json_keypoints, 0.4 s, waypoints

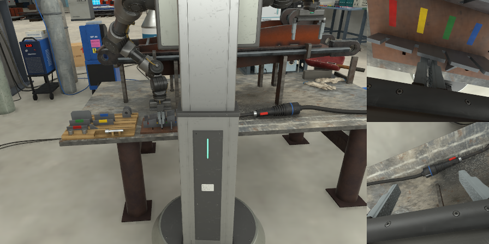R 356 -462 463, 0 0 -100, 0 100 0, 110. L 301 243 52, 0 0 -100, 13 -99 0, 5. Base. Camera -1046 3 678, 90 8 -42, 8 -100 -4
{"right": {"points": [355.8, -461.7, 583.2, 355.8, -526.7, 463.2, 355.8, -396.7, 463.3]}, "left": {"points": [300.4, 242.9, 171.6, 302.4, 230.6, 51.6, 299.0, 255.4, 51.6]}, "base": [0.0, 0.0, 0.000]}

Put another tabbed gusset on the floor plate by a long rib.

{"right": {"points": [355.7, -461.6, 583.3, 355.6, -526.5, 463.2, 355.6, -396.5, 463.3]}, "left": {"points": [300.1, 242.2, 169.6, 301.8, 232.3, 49.6, 299.1, 252.2, 49.6]}}
